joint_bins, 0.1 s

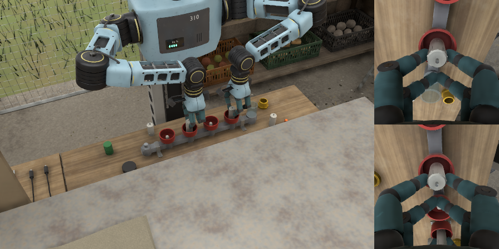R joints 100 31 -106 123 -88 77 93, 347 -58 896, 0 0 -100, -100 6 0, 17, tips 18 -16 130, 19 17 131, -19 5 127, -19 -5 127. L joints 105 42 -112 129 -89 74 -87, 343 113 891, 0 0 -100, -99 -13 0, 17, tips 18 17 130, 19 -16 131, -19 -4 126, -19 6 127. Torso joints 663. Base. Camera 1195 -385 1783, -67 24 -70, 36 93 -3

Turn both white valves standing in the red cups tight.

129 129 127 127 128 128 171 5 128 127 128 128 128 128 128 128 128 128 128 128 128 126 128 124 130 129 79 4 128 128 128 128 128 128 128 128 128 128 128 128 128 128 128 128
